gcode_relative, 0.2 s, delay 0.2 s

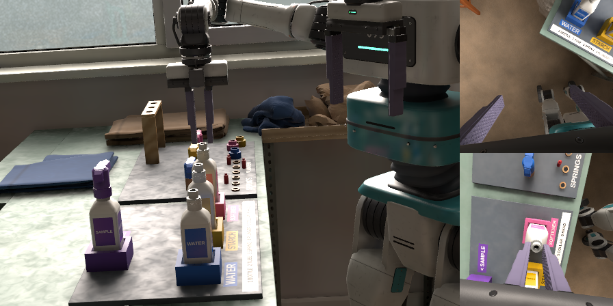R 394 -287 193, 0 0 -100, -81 58 0, 23. L 361 187 333, 0 0 -100, 0 -100 0, 128. Base. Camera 1236 1092 610, -53 -80 -27, -82 57 -6

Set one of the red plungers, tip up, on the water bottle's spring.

T1 G91 G1 X-7.2 Y-6.8 Z10.3 A0.0 B0.0 C0.5 S26.7
